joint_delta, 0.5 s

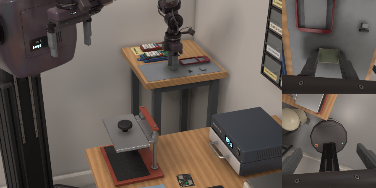R joints 162 22 -111 121 -57 60 -164, 306 -29 357, 0 0 -100, 0 -100 0, 110. L joints 123 47 109 100 43 15 3, 118 639 14, 0 0 -100, 88 -48 0, 41. Torso joints 695. Base. Camera 1346 -782 880, -62 62 -47, 71 70 -1

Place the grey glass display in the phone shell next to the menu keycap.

R500499501500500500501500 L523534420461555530485494 B500500500
